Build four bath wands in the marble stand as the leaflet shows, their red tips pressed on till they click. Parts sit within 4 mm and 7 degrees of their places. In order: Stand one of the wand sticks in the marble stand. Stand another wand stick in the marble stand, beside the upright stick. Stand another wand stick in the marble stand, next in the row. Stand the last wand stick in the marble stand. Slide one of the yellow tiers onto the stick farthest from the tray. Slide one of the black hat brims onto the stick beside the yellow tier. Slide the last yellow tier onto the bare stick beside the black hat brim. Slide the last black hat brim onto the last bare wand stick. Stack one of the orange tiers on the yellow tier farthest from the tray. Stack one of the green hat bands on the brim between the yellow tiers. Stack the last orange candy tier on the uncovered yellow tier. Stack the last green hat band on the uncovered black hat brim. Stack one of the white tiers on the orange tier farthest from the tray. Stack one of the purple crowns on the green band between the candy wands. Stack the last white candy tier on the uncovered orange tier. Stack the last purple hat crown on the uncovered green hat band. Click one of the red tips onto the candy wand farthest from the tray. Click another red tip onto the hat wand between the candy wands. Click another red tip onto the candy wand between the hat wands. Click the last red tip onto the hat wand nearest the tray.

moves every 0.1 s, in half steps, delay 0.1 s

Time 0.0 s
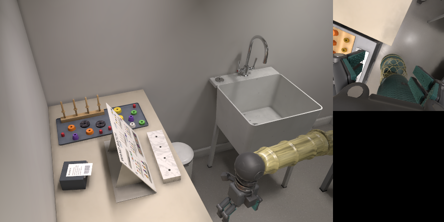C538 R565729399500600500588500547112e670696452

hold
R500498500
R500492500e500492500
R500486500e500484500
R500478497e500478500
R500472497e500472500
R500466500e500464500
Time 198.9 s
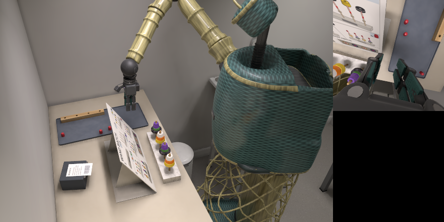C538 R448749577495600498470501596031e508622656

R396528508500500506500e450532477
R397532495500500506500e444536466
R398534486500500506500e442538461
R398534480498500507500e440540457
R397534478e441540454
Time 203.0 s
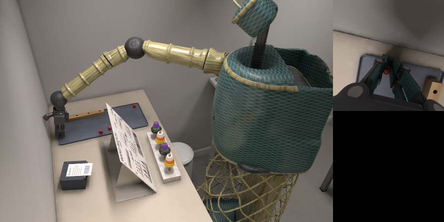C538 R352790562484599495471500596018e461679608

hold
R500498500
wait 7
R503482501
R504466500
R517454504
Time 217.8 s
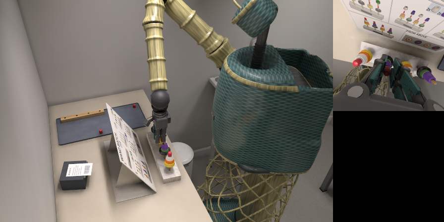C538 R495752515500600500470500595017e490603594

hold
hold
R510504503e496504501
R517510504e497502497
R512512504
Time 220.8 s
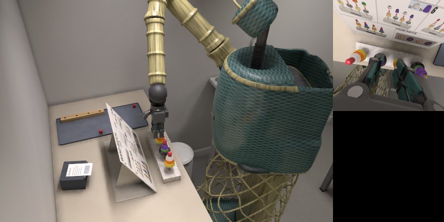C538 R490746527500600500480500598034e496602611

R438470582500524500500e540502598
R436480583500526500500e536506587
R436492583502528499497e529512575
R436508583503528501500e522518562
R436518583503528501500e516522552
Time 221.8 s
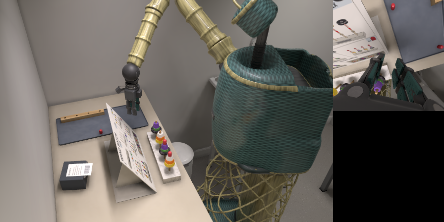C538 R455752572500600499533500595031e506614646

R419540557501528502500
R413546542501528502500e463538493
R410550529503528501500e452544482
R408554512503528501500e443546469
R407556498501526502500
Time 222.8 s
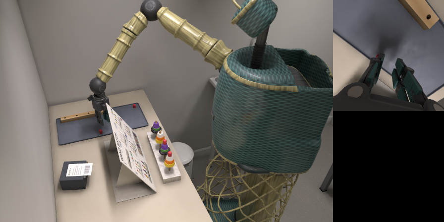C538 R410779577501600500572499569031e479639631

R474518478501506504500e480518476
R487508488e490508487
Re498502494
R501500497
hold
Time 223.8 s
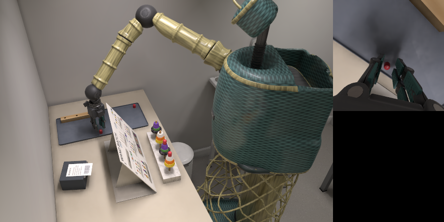C538 R406787574500600500574500567031e474645626

R499528498
R502516499
R502506499
hold
hold
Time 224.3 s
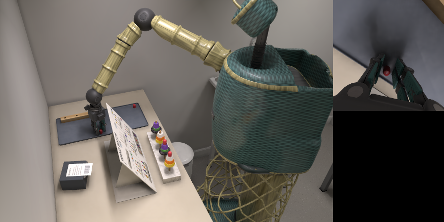C538 R406791574500600500574500567031e473647625

R499498498500500500469
hold
hold
hold
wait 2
R500484500
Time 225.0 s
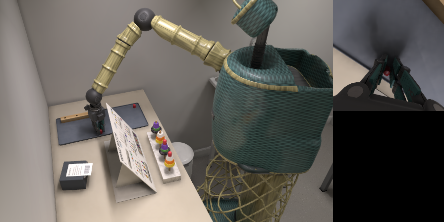C538 R406791574500600500574500567017e473647625

R503468501e513484516
R518462508500496500500e519480527
R535466518500490500500e528470532
R557462529500482500500
R578454536499476498500
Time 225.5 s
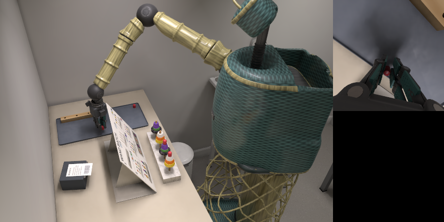C538 R411783577499600500570501571017e480639632

R590450538499472498500e562450564
R593450535501470497500e564454565
R595452523501468497500e562458553
R597454507501466497500e561458545
R597460486501466497500e549460526
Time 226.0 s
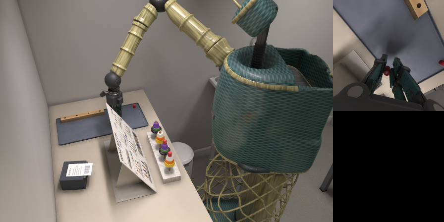C538 R436770585499600499547501588017e497625647

R593464464501466497500e533464508
R584472441501464497500e514468486
R575480423501464497500e496472467
R567482414502464499500e485476456
R562480411500464500500
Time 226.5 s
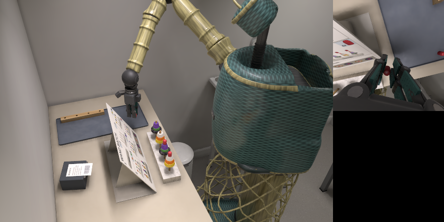C538 R459762571500600500516500599017e500616642

R563476413499466498500
R565474414499468498500e487476449
R568472415497470499500e489478451
R569474419497470499500e490478448
R564478428499474498500e490480448
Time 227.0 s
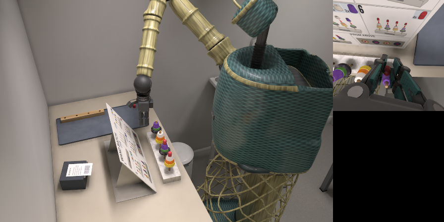C538 R477755548499600500485500599017e497608626

R555482438499480498500e490484452
R540488454497486499500e493490466
R526496473497492499500e494496479
R512498487e496502491
R502498495500500500500e497502499
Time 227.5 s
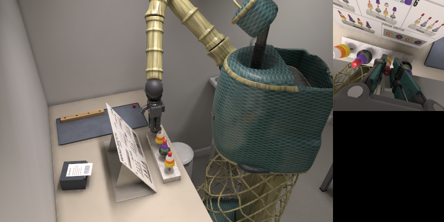C538 R489751536500600500471500596017e495605617

Re498502501
hold
R502502499
R511504502
R519508505
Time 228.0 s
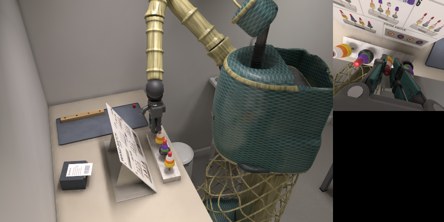C538 R490752536500600500471500596017e495605617

R516512502
R509514501
R502516499
R500514500
R500514500
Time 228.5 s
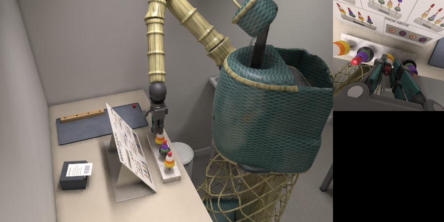C538 R492755536500600500471500596017e494606614

R500518500
R500520500
R498520501
R498514501e491512499
Re493510498
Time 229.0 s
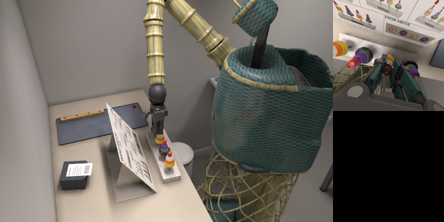C538 R492757536500600500471500596017e492607613

hold
hold
R500510500500498500508
R500506500500498500510
R498502501501500502503
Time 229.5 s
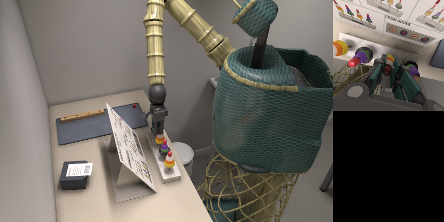C538 R492758536501600500470500595028e492608613

R500494500501500502506
hold
hold
hold
R498498501
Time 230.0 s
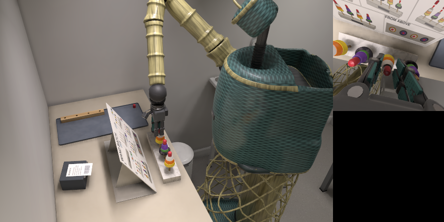C538 R492758536500600500470500595034e492607613

R499484498
R501468502
R493458520500496500500e533490556
R480454542498490501500
R469464568500484500500
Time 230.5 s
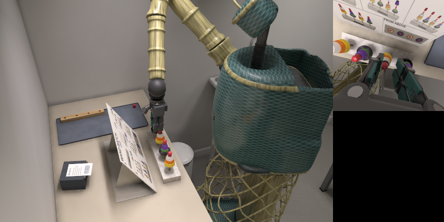C538 R490749540500600500467500594034e500605625

R461480586500480500500e547522608
R458504590500478500500e537538606
R458522591502476499493e531544591
R458534591502476499500e526546578
R458540590503476501500e521546571
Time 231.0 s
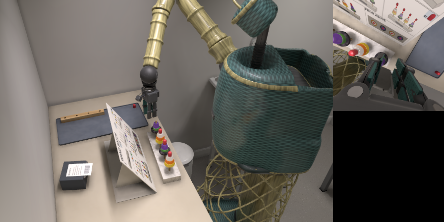C538 R478750565500600499447501585027e510615652

R460544589503474501500e520548563
R461544586503474501500e521546558
R461544586503474501500e521546554
R460542589503472501500e524544551
R460542589501472502500e525544546
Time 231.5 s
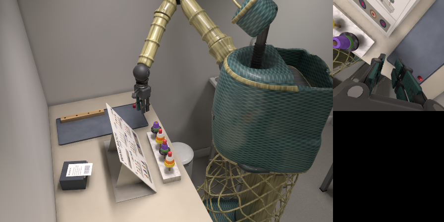C538 R467762589501600499428501569027e517629669

R460542589501474502500e523542543
R460544589503476501500e519542538
R459544587503476501500e517542532
R459544587503476501500e516540530
R461542586503478501500e515538528
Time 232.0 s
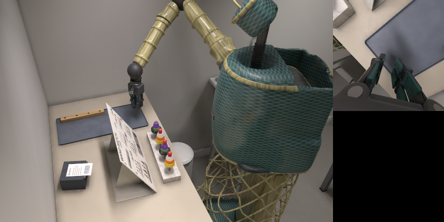C538 R456774614500600499413501550027e523641680

R464538578501482502500e511534522
R470532565501486502500e506528515
R479520545503490501500e504518509
R487512527503494501500
R494504511
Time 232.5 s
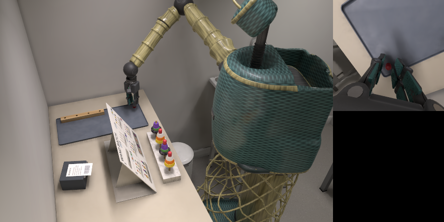C538 R449782630500600500408500539027e525648684

hold
hold
hold
hold
R499514498
R499528496
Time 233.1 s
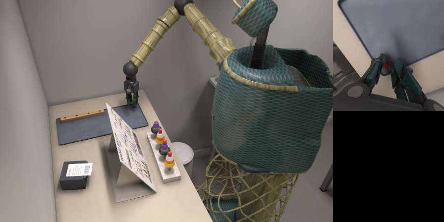C538 R449782630500600500408500539027e524648684

R499534496
R499534498
R502526499e489516498
R502516499
R500508500
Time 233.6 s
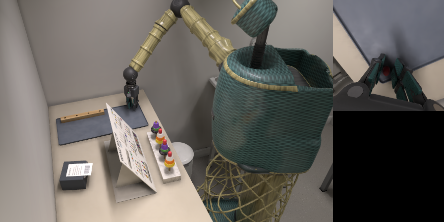C538 R449791630500600500408500539027e520651682

R499502498
hold
R501498497500500500473
R502498499
hold
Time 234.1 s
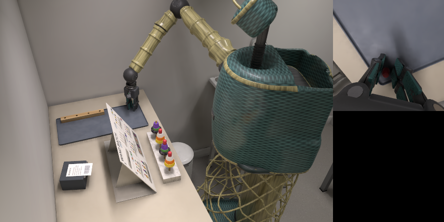C538 R449791630500600500408500539022e519651682

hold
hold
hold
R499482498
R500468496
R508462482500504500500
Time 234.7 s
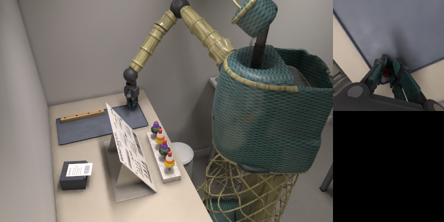C538 R448789630500600500408500539018e521650683

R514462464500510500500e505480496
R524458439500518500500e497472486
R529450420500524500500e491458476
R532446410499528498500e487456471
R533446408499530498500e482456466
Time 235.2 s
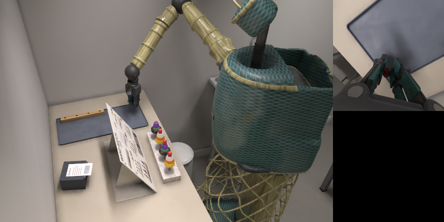C538 R454777615499600500415499553018e520640678

R535448409499532498500e478456459
R535450409499534498500e477454457
R535454407499534498500e475454454
R536456404497534499500e473454448
R540458405498534501500e474452444
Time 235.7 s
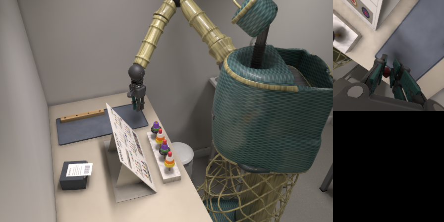C538 R464763590500600501436499577018e514627665

R543462406500534500500e472454438
R545464405499532498500e471458436
R545466407497530499500
R545474418497526499500
R541482430497520499500e480470443
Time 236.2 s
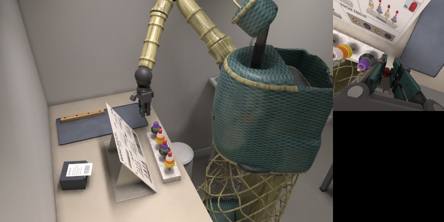C538 R476753565499600501462499592018e506613646

R532488449497514499500e484482459
R520496469499508498500e488490475
R509500484
hold
hold
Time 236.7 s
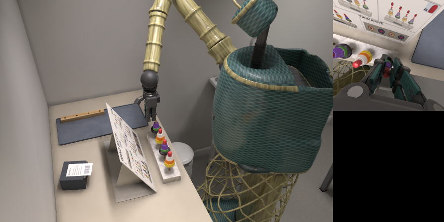C538 R482751555500600500470500595018e503610639

hold
R510504503
R519508503
R514512503
R507514502
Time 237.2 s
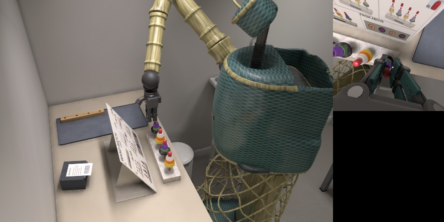C538 R484753556500600500470500595018e503610639

R502514499
R499514498
R500514500
R502518499e487512501
R502518499e489512498
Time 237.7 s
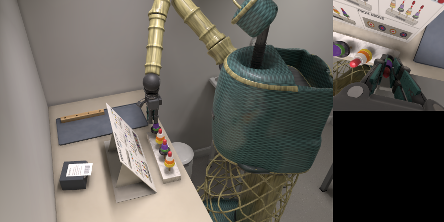C538 R485756556500600500470500595018e501612637

R500518500
R498514501
R500510500
hold
hold
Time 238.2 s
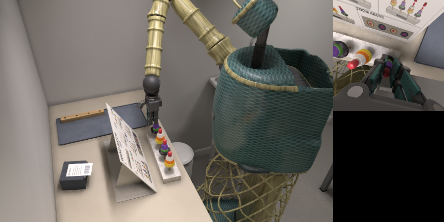C538 R485758555501600500470500595018e500613637

R498508501499502503508
R498506501499502503510
R501502502498500501503
R500494500500498500506
hold
